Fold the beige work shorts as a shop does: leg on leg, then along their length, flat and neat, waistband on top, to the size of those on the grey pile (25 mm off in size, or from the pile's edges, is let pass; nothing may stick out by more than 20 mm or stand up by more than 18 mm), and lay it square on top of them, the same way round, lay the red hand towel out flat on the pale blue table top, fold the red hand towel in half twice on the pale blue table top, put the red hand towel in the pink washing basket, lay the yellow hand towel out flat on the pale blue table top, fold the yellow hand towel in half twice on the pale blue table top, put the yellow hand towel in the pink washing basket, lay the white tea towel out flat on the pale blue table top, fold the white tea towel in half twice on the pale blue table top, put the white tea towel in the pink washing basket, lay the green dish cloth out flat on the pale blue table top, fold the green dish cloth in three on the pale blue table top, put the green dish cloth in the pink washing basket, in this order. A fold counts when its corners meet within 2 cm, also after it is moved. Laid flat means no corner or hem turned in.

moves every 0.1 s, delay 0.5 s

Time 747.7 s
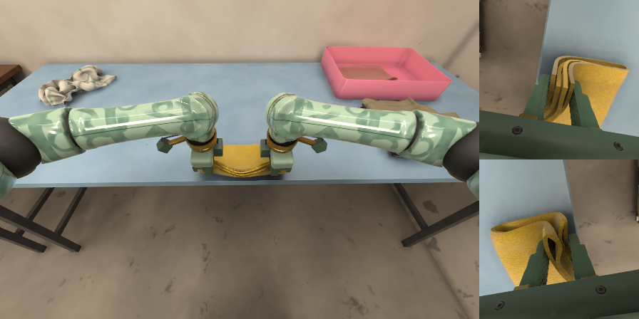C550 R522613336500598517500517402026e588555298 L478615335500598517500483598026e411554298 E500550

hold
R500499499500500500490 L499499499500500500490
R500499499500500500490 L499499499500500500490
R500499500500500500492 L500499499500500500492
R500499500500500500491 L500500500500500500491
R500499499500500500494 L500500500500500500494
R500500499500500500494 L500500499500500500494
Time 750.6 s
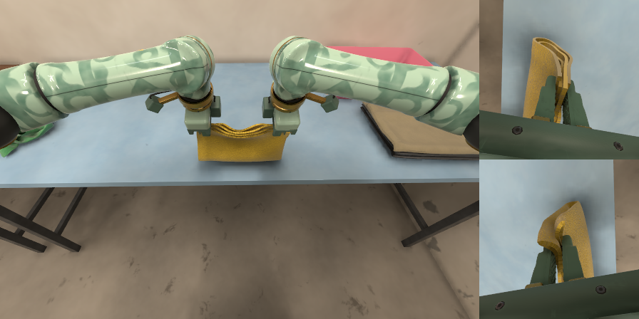C550 R522585349500593536501536407010e587540300 L478587349500594535499465594011e411539300 E500550

R500466505506500500500 L499466505507500500500
R500472503506500500500 L500472503505500500500
R500480501504500500500 L500480501504500500500
R500489500 L500489500
L500496500
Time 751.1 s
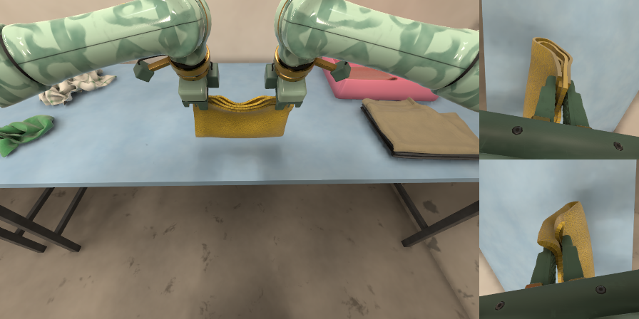C550 R522568354500589545501545411010e587531300 L478569353499589545499455589011e412530300 E500550

R500499500
hold
hold
hold
hold
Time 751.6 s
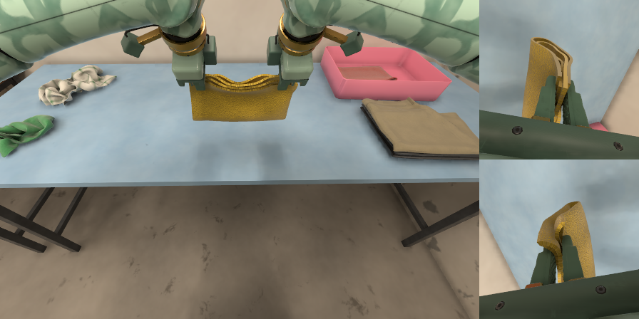C550 R522559355500587550501550413010e587527299 L478560354499587550499450587011e412525299 E500550

hold
hold
hold
hold
hold
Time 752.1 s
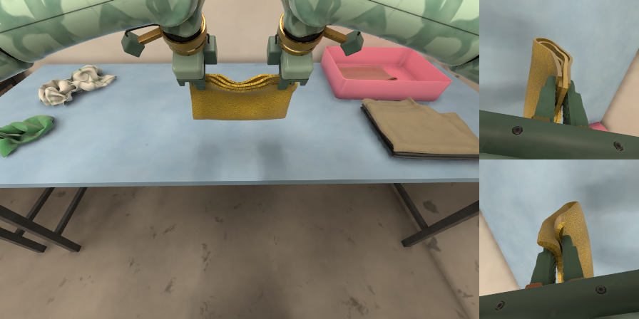C550 R522559355500587550501550413010e587527299 L478561354499587550499450587011e412525299 E500550

hold
hold
hold
hold
hold
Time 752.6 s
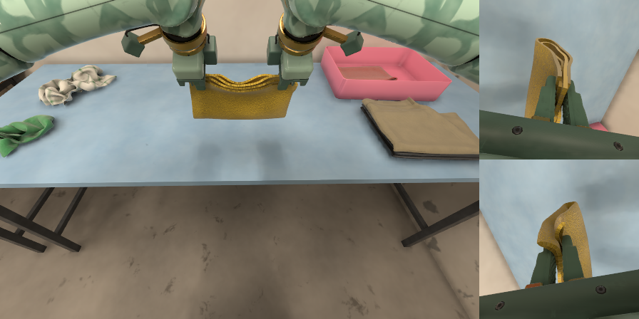C550 R522559355500587550501550413010e587527299 L478561354499587550499450587011e412525299 E500550

B501499500
B502497500
B504494500
R501499500501500500500 B505492500
B506490500
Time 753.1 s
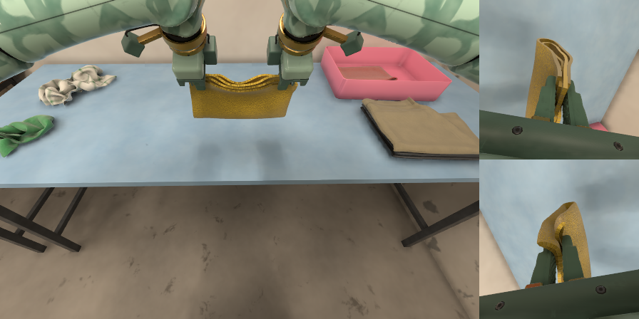C550 R522559355500587550501550413010e587527299 L478561354499587550499450587011e412525299 E500550

B507489500
B508487501
B510485501
B511482500
B512481500
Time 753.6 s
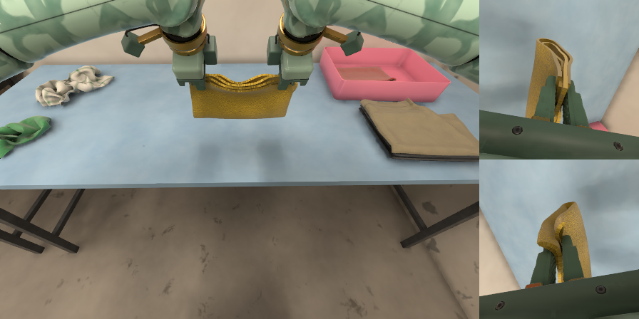C550 R522559355500587550501550413010e587527299 L478561354499587550499450587011e412525299 E500550

B513479500
B514477500
B515476500
B516475501
B517473501
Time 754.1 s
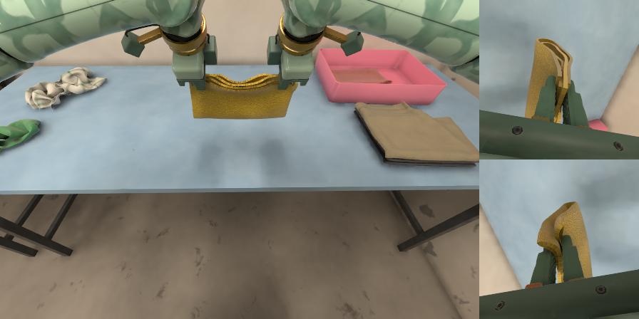C550 R522559355500587550501550413010e587527299 L478561354499587550499450587011e412525299 E500550

B518471500
B519470500
B520469500
B520468501
B521467501
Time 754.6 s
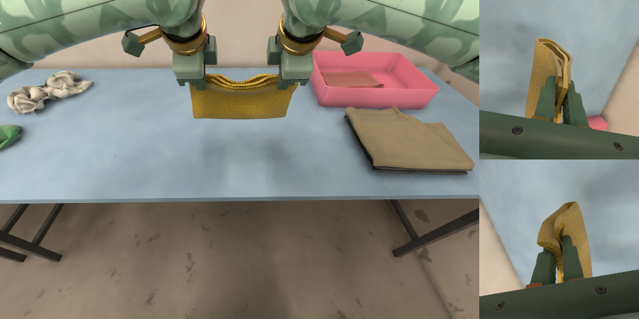C550 R522559355500587550501550413010e587527299 L478561354499587550499450587011e412525299 E500550

B522466501
B522465500
B522464500
B523464500
B524463501
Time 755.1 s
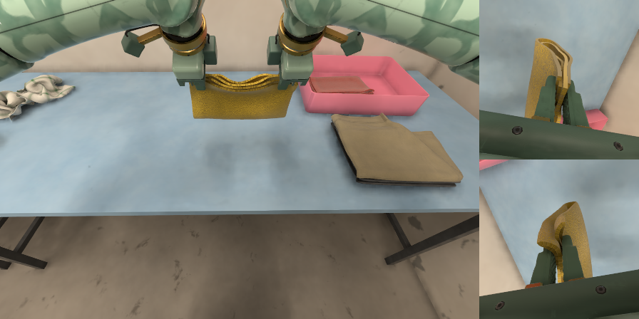C550 R522559355500587550501550413010e585527298 L478561354499587550499450587011e410525298 E500550

B524463501
B523462501
B523462500
B524462500
B524462500
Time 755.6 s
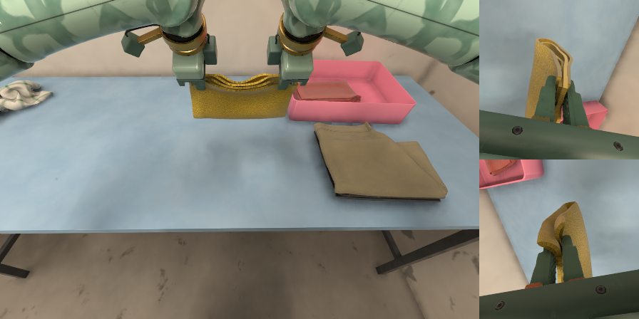C550 R522559355500587550501550413010e585527298 L478560354499587550499450587011e410525298 E500550

B524462501
B524463501
B523463501
B523463500
B523464500
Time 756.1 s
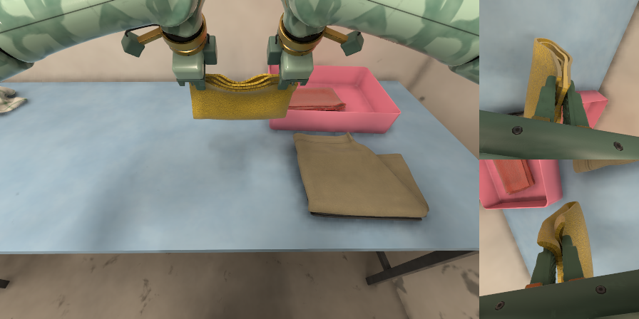C550 R522559355500587550501550413010e587527299 L478561354499587550499450587011e412525299 E500550

B522465500
B522466501
B521467501
B520467501
B520468500
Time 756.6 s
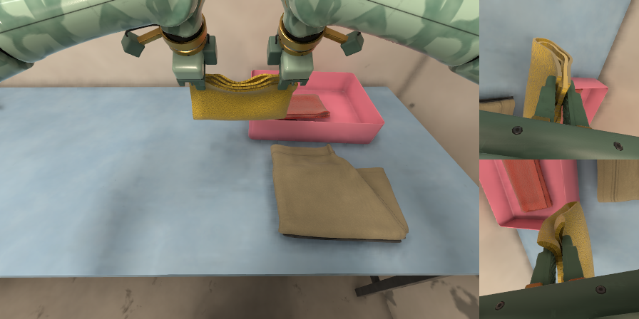C550 R522559355500587550501550413010e587527299 L478561354499587550499450587011e412525299 E500550

B519470500
B518471500
B518472501
B517474501
B516475500
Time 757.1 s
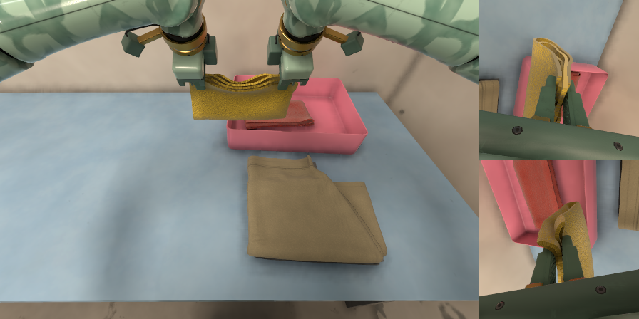C550 R522559355500587550501550413010e587527299 L478561354499587550499450587011e412525299 E500550

B514477500
B513478500
B513480500
B512482500
B510484501
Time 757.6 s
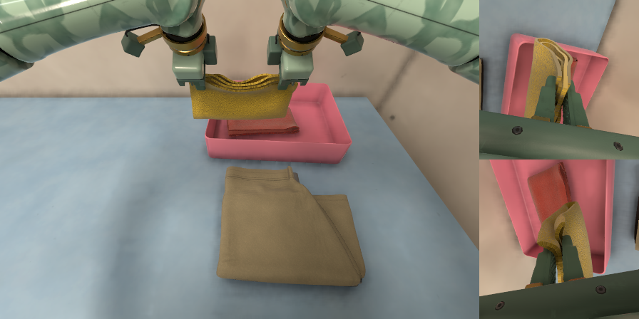C550 R522559355500587550501550413010e585527298 L478561354499587550499450587011e411525298 E500550

B509486501
B508488500
B507489500
B505491500
B504494500
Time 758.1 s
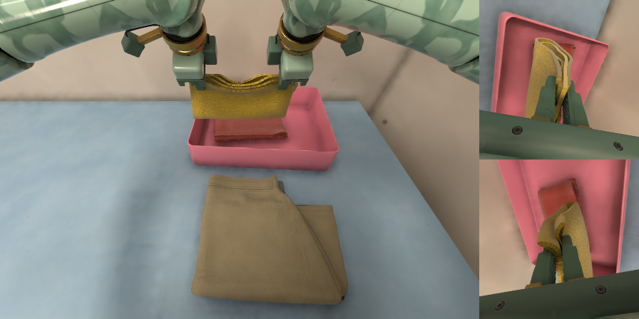C550 R522559355500587550501550413010e586527298 L478561354499587550499450587011e411525299 E500550

B503496500
hold
hold
hold
hold
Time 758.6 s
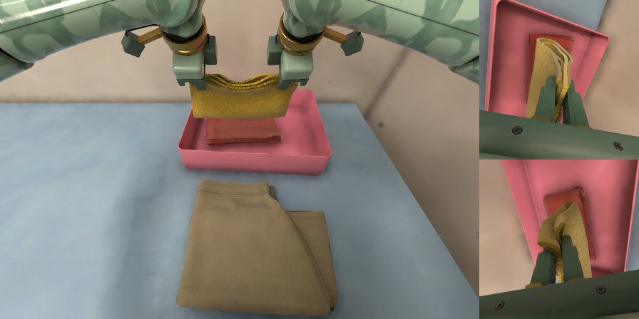C550 R522559355500587550501550413010e586527299 L478561354499587550499450587011e412525299 E500550

hold
hold
hold
hold
hold
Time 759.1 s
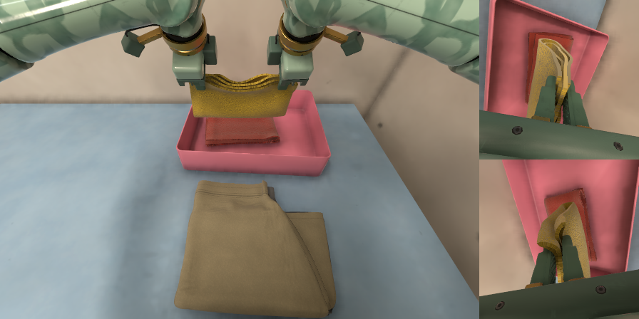C550 R522559355500587550501550413010e587527299 L478561354499587550499450587011e412525299 E500550

hold
hold
hold
hold
hold
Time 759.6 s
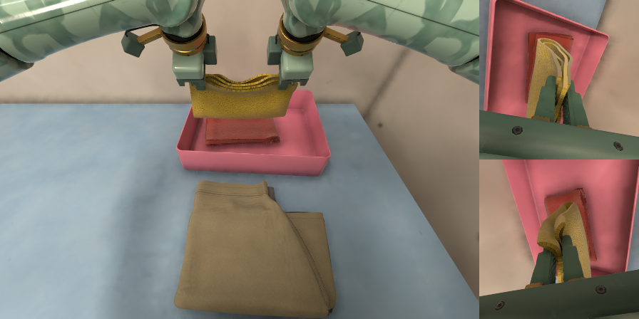C550 R522559355500587550501550413010e587527299 L478561354499587550499450587011e412525299 E500550

hold
hold
hold
hold
hold
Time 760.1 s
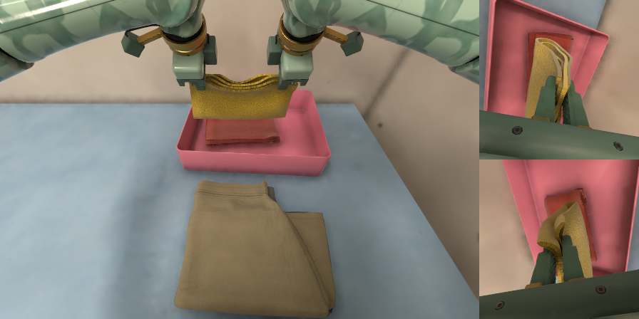C550 R522559355500587550501550413010e587527299 L478561354499587550499450587011e412525299 E500550

hold
hold
hold
hold
hold
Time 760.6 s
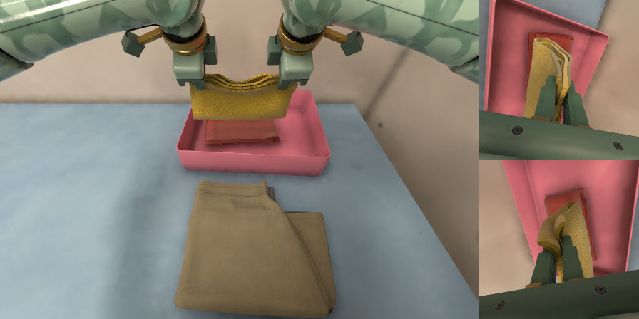C550 R522559355500587550501550413010e587527299 L478561354499587550499450587011e412525299 E500550

hold
hold
hold
hold
hold
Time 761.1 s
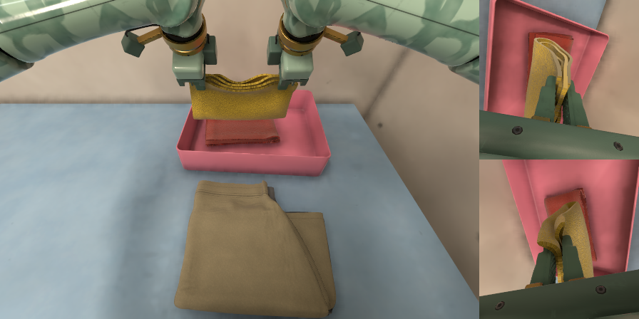C550 R522559355500587550501550413010e587527299 L478561354499587550499450587011e412525299 E500550

hold
hold
hold
hold
hold
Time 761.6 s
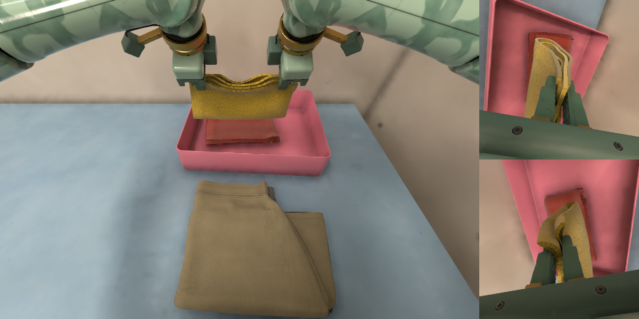C550 R522559355500587550501550413010e587527299 L478561354499587550499450587011e412525299 E500550

hold
hold
hold
hold
hold
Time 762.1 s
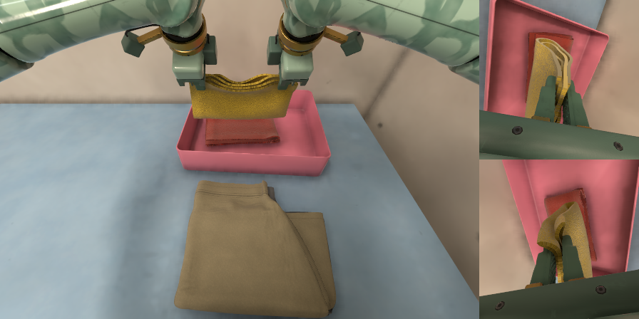C550 R522559355500587550501550413010e587527299 L478561354499587550499450587011e412525299 E500550

hold
hold
hold
hold
hold
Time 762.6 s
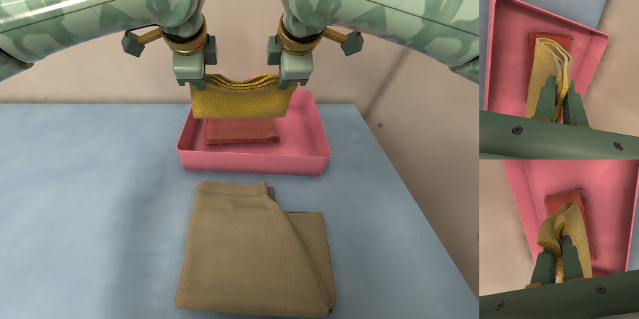C550 R522559355500587550501550413010e587527299 L478561354499587550499450587011e412525299 E500550

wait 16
R501500507502500500500 L501500507502500500500
R502501516504500500500 L501501516504500500500
R504504526506500500500 L502504526506500500500
R505506532507500500500 L503506532508500500500
R504508533508500500500 L503508533509500500500
R503510533509500500500 L502510532509500500500
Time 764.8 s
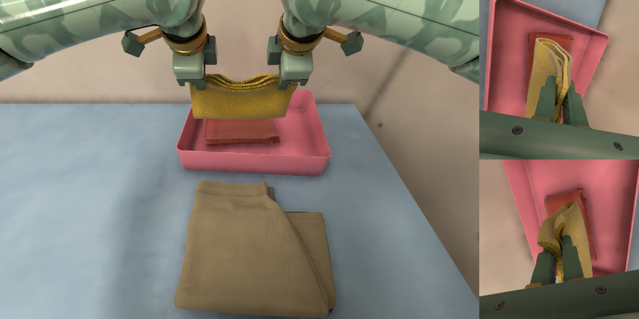C550 R522559355500586550501550414010e587527299 L478561355499587550499450587011e412525299 E500550

R503512531509500500500 L501511531509500500500
R502514529509500500500 L500513530509500500500
R501516527509500500500 L500516528508500500500
R500519526508500500500 L499520526508500500500
R500523524508500500500 L499523524508500500500
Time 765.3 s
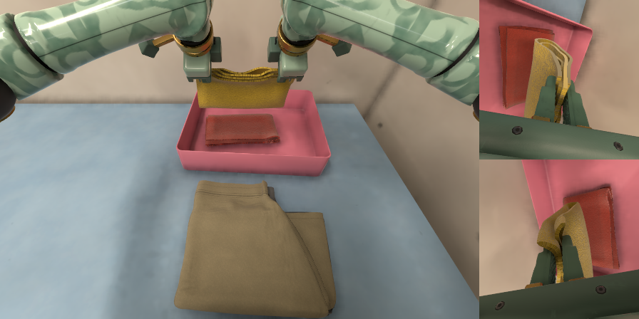C550 R524563372500580560500560420010e583534301 L480565371499580560500440580011e418532302 E500550

R500525522508499500500 L499524522508500500500
R501522517506499500500 L499521518507499500500
R501516511505500500500 L499516512505499501500
R500508505 L499509505
hold
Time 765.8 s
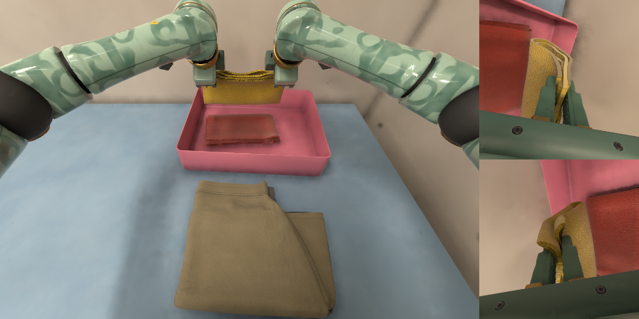C550 R524571386499572569500569428010e580541302 L480573385500572569500431572011e422539303 E500550

L499499500501500500500
hold
hold
hold
R501502499 L500503499501500500500
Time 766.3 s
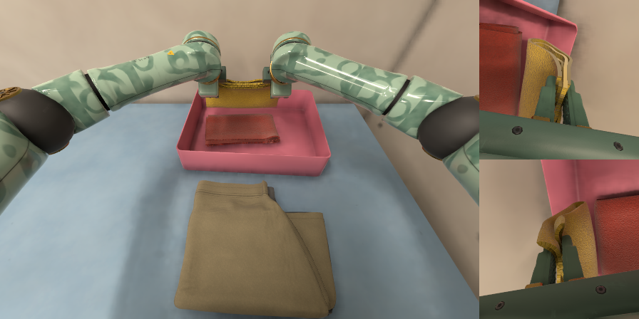C550 R524580393499567574500574433010e577548302 L480582392499567574500426567011e425546303 E500550

R501506499 L500507499
R501511500500500499500 L499513499
R501513499 L499515499
R501514496 L499515496
R501513492500501499500 L499513493500500500500
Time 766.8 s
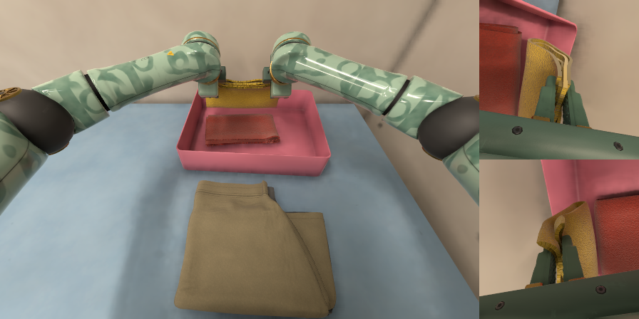C550 R524581393499567574500574433010e578548302 L480582392499567574500426567011e425546303 E500550

R501511487 L499512488
R500511484 L499512484499499500500e491503498
R501511483499500500500 L499512483499499500500
R501511484498500500500 L499512484498500501500
R500512484497500500500e505501498 L499513484497500501500
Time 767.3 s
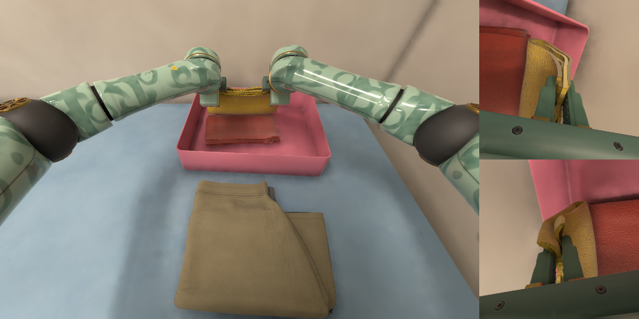C550 R524587391500567574501574433010e578552302 L480590390500567574500426567011e424550303 E500550

R500513485496500500500 L499513485497499500500
R501513485496500500500 L499513486497500500500
R501514486497500500500 L499514486496500500500
R500514486497501499500 L499514487496500500500
R500515486496501499500 L499514487496500501500
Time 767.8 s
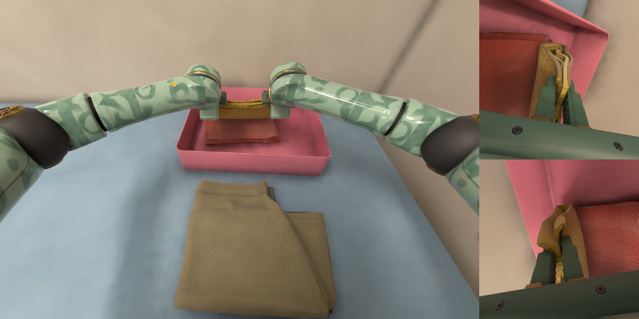C550 R524593384500569572501572431010e582554300 L480596383500569572500428569011e421552302 E500550

R500515487495500500500 L499515487496499501500
R501515489495500500500 L499515488496499500500
R501513491496500500500 L500513491496500500500
R500510493496500500500 L499510494496500500500
R501505496 L499505496
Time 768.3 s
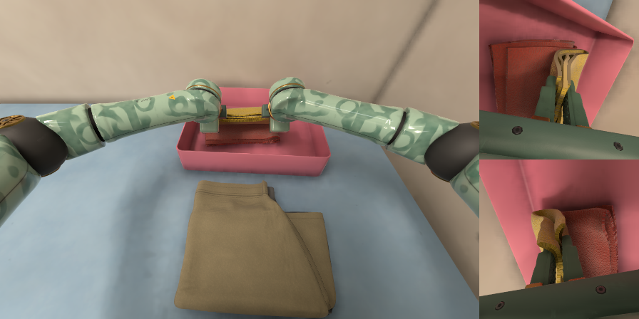C550 R524602376500574567501567426010e584557299 L480604375500574567500433574011e418556300 E500550

hold
hold
R500499499
hold
R499500499499501499500 L500501500498500501500
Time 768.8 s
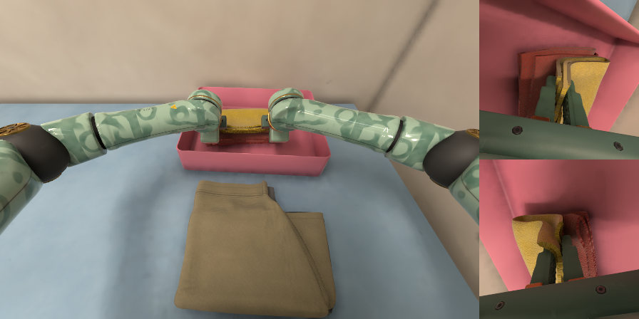C550 R524608372499578562501562422010e585559298 L480610372500578563499437578011e418558300 E500550

R498500499498501499510 L501501500496500501510
R498499499497500500503 L501500499496500501500
R499498498496500500511 L501499498496500501507
R499498497496500500500 L501497498497500500500
R499497497496500500522 L500497497497500500511
R499497497495500500500 L499497497495500500500
R500498496493500500511 L500497496493500500512
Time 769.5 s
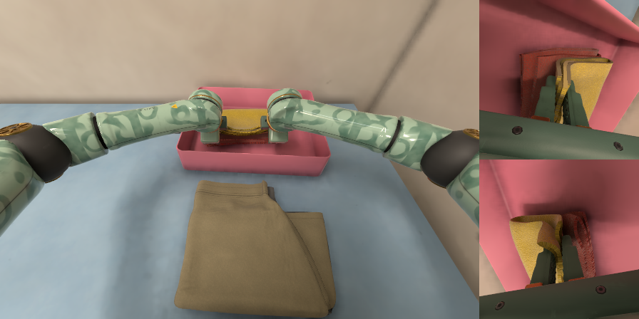C550 R524608372500579561501561421020e583559298 L480611372499580560499440580021e419558300 E500550

R500498495492500500500 L501497495492500499500
R500497494492500500511 L501497494491500499511
R500496494491500500500 L500497493490500500500
R500496493490500500511 L501496492490500500511
R500495492490500500500 L501495492490500500500
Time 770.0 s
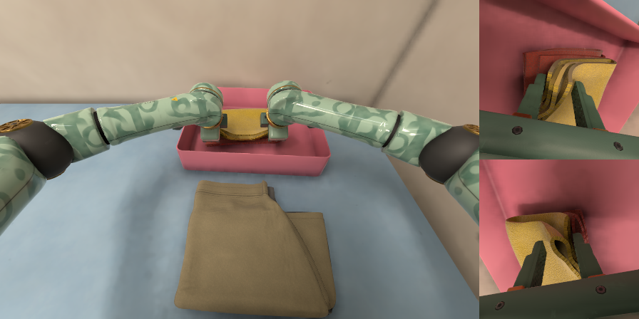C550 R524607371500583555500555417036e582558299 L480610371499583555500445583035e420557301 E500550

R500494492490500499506 L500494492490500500506
R500494493491500499500 L500494493492500499500
R500495495493501500500 L500495495494500499500
L500497497496500500500
R500499499
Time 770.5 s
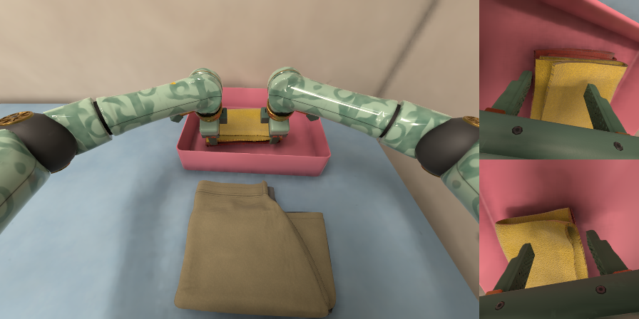C550 R524606368500592539501539408069e579554301 L480609367499592539499461592069e423553302 E500550

hold
hold
R500494498 L500494498501500500500
R500487496501499500500 L500488496
R500480494 L500480493502500500500
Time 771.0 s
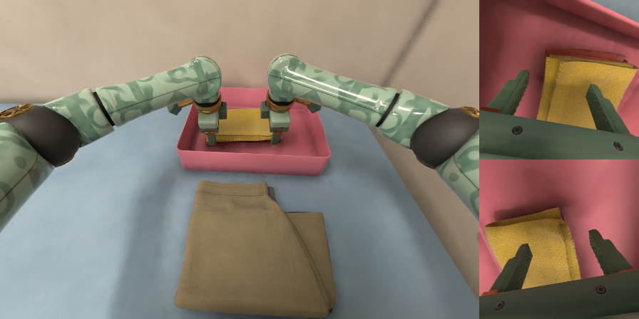C550 R524604366500596528500528404075e577552302 L480607365499596528499472596075e425552303 E500550

R500475492501499500500 L500474492502500500500
R500473490501500500500 L500473490502500500500
R500475489501500500500 L500474488
R500479490501500500500 L500480489
R500485492 L500485492501500500500
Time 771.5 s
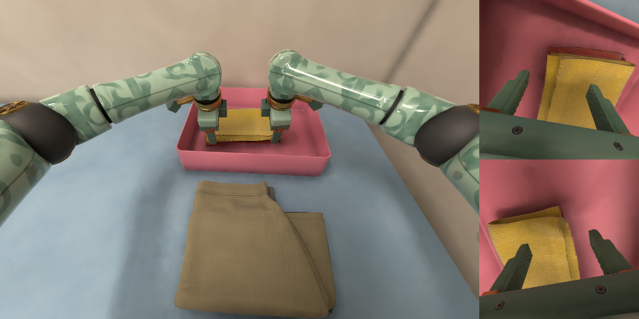C550 R524601364500596529501529404075e578551302 L480603364499596528499472596075e424551303 E500550

R500492496 L500492495
R500497498
hold
L500500500
R501499500 L499499500
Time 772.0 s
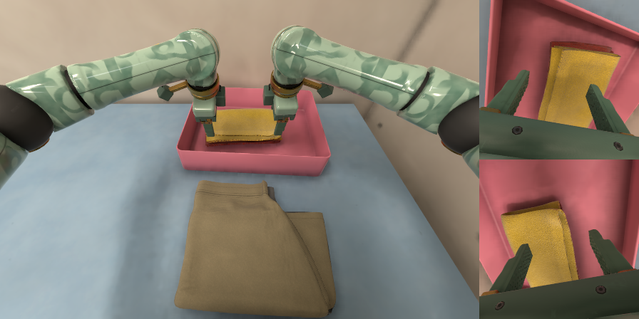C550 R523588359500595531501531405075e583544302 L480590358500595532499468595075e419543302 E500550

R505494500 L493494499
R510488500501500501500 L486487499
R516480499 L478479500
R522476499501500500500 L471474500
R524473500 L467472500501501500500
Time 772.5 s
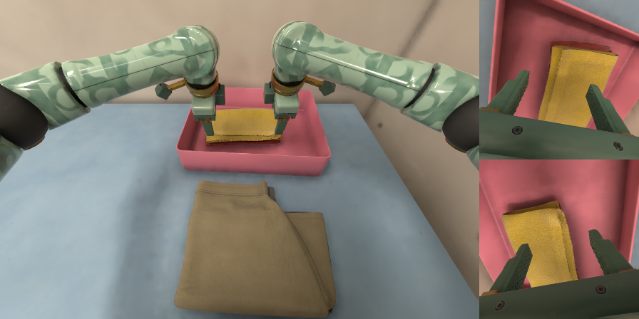C550 R524587359500595531501531405075e583543301 L480590358500595532499468595075e418543302 E500550

R524473500501501500500 L467472499
R524473500 L467472499
R524473500 L468471500
R524473500501500500500 L468472500501500500500
R523474500 L469473500
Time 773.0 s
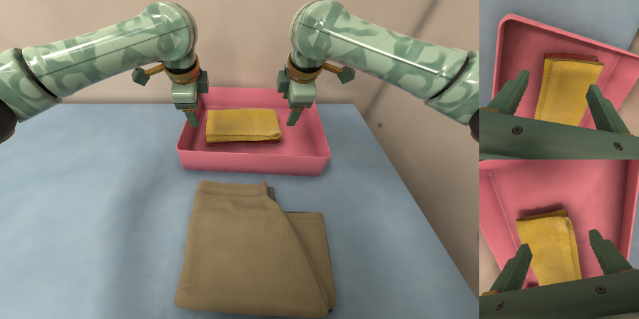C550 R533577359500595532501532405075e590538299 L468579358500595532500468595075e408537299 E500550

R519479499 L474478499
R514484500 L481483500
R507492500 L490492500500500500500
L497497500
hold
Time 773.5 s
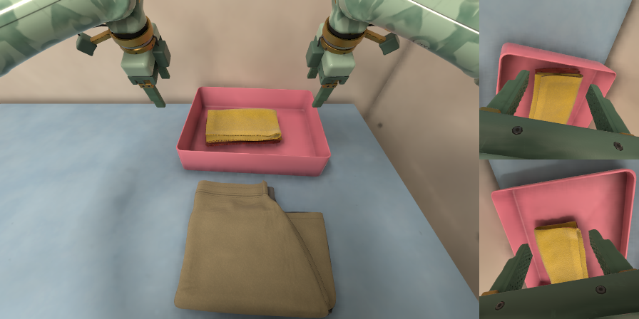C550 R544564359499594534500534406075e596533295 L452566359500594534500466594075e399532294 E500550

hold
R500499499501500500500 B500501500
B500504500
B501507501
B501511501
B501516501
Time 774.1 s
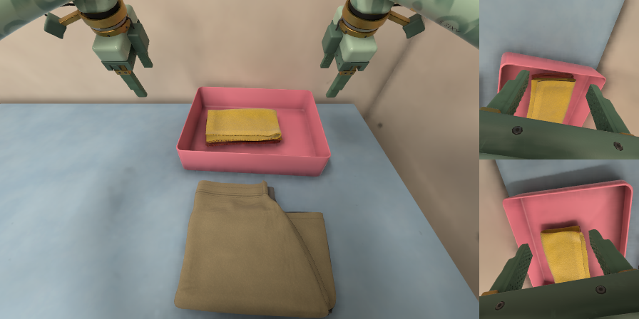C550 R549559359499594534500534406075e599529293 L445560359500594534500466594075e395529291 E500550

B501520501
R499499499 B502524502
B502528502
B502531502
B502535502
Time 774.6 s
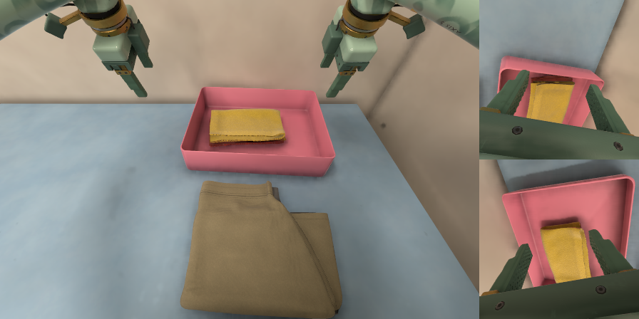C550 R549559359499594535500535406075e600530293 L445560359500594534500466594075e396529291 E500550

B502538503
B503542503
B503545504
B503549504
B503552504
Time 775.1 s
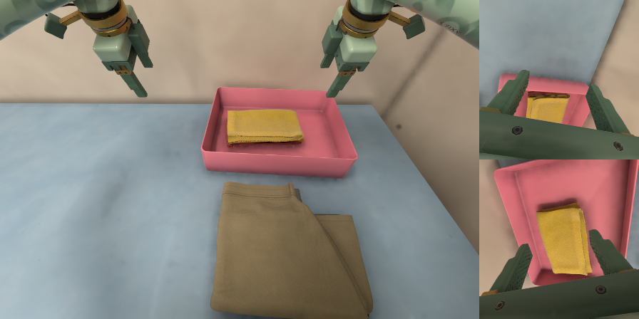C550 R549559359499594535500535406075e602530293 L445560359500594534500466594075e397529291 E500550

B504554504
B504557504
B504560504
B504562504
B504564505
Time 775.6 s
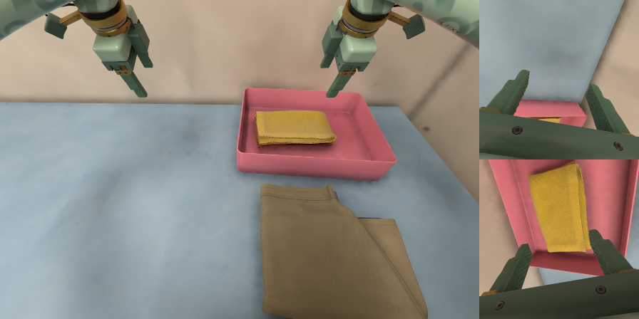C550 R549559359499594535500535406075e600530293 L445560359500594534500466594075e395529291 E500550

B504566505
B504568505
B505569505
B505571505
B505572505
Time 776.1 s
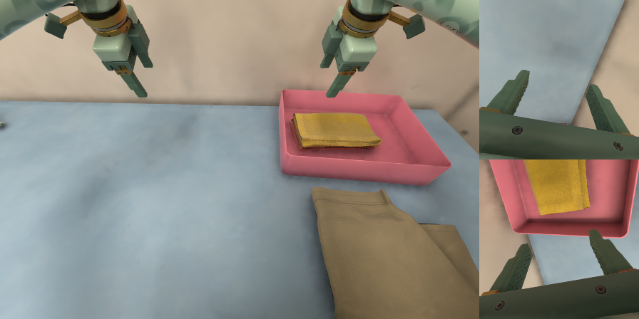C550 R549559359499594535500535406075e603530293 L445560359500594534500466594075e399529291 E500550

B504573505
B504573505
B505574505
B505574506
B505574506
